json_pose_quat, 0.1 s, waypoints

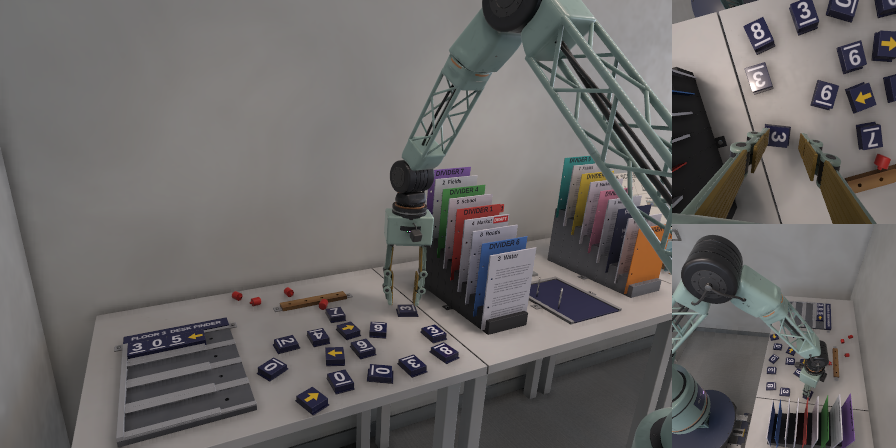R 756 -87 59, 1 2 -100, 62 78 2, 59. Base. Camera -17 749 639, 75 -58 -31, -61 -79 0
{"arm": {"position": [0.756, -0.087, 0.059], "rotation": [0.001, 0.331, 0.944, 0.009], "gripper": 0.059}, "base": [0.000, 0.000, 0.000]}

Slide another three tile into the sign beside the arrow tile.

{"arm": {"position": [0.754, -0.097, 0.053], "rotation": [0.000, 0.321, 0.947, -0.001]}}
